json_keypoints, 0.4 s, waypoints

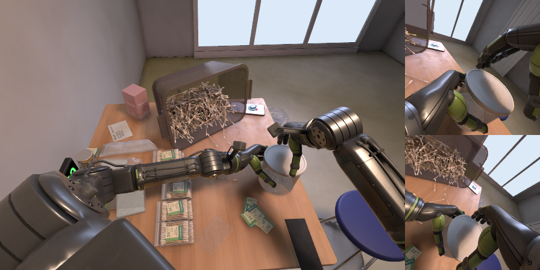R 538 131 136, 0 0 -100, 79 61 0, 96, tips 15 -26 114, 21 94 125, 4 95 125, -13 94 121, -28 95 107. L 537 143 60, 34 -83 -43, -93 -38 0, 96, tips 15 18 119, 22 -106 124, 4 -101 125, -12 -98 121, -28 -98 106. Camera 84 55 602, 54 46 -71, 65 -76 0
{"right": {"points": [537.7, 131.3, 255.8, 491.7, 96.1, 135.7, 583.7, 166.8, 135.9], "thumb": [15.0, -26.3, 114.5], "index": [21.0, 93.9, 125.2], "middle": [4.0, 95.2, 125.3], "ring": [-12.6, 93.7, 121.2], "little": [-28.0, 95.1, 106.8]}, "left": {"points": [495.6, 242.6, 112.0, 483.1, 120.5, 60.2, 590.4, 164.5, 60.3], "thumb": [15.0, 17.6, 119.0], "index": [21.6, -105.8, 124.1], "middle": [4.3, -100.5, 125.4], "ring": [-12.3, -98.2, 121.3], "little": [-27.8, -97.8, 105.7]}}

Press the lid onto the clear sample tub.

{"right": {"points": [537.8, 131.5, 250.9, 492.9, 97.1, 130.8, 582.8, 166.2, 131.0], "thumb": [14.9, -15.9, 120.5], "index": [21.0, 91.9, 125.2], "middle": [4.0, 92.2, 125.3], "ring": [-12.7, 93.4, 121.2], "little": [-28.0, 93.7, 107.6]}, "left": {"points": [495.6, 242.7, 112.0, 485.3, 121.5, 60.1, 588.3, 163.8, 60.3], "thumb": [15.0, 11.6, 121.0], "index": [21.5, -94.8, 127.1], "middle": [4.1, -98.9, 125.5], "ring": [-12.3, -98.0, 121.3], "little": [-27.8, -98.0, 106.1]}}
